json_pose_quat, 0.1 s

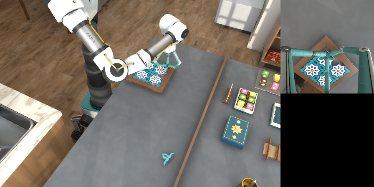R 469 -7 38, 5 2 -100, 13 -99 -2, 11, tips 0 -11 167, 11 6 167, -10 5 168. Base. Camera 598 -956 967, -18 60 -78, 96 29 0
{"arm": {"position": [0.469, -0.007, 0.038], "rotation": [0.010, -0.997, -0.066, -0.026], "gripper": 0.011, "thumb": [0.000, -0.011, 0.167], "index": [0.011, 0.006, 0.167], "middle": [-0.010, 0.005, 0.168]}, "base": [0.000, 0.000, 0.000]}

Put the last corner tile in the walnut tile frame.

{"arm": {"position": [0.471, 0.003, 0.026], "rotation": [0.002, -0.997, -0.078, -0.001], "gripper": 0.000, "thumb": [0.000, -0.009, 0.166], "index": [0.008, 0.005, 0.166], "middle": [-0.007, 0.004, 0.166]}}
